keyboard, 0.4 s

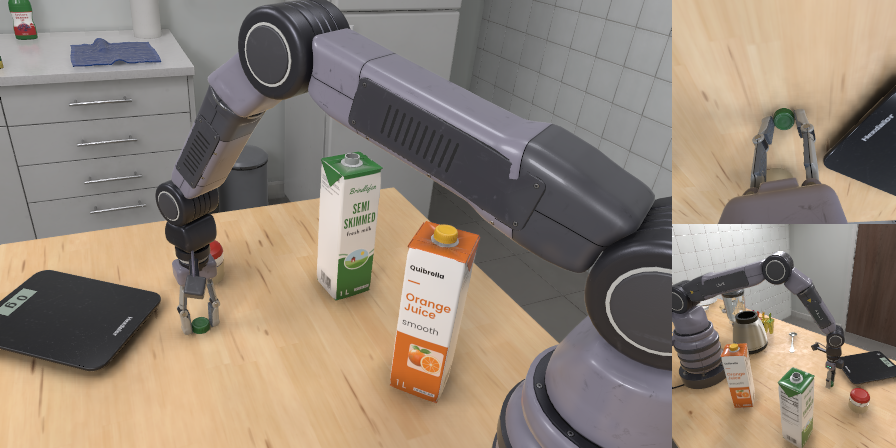R -170 544 634, 1 100 0, -87 1 -49, 27. Camera 1461, 3 51 86, 100 -5 0

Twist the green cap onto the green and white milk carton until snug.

> x27
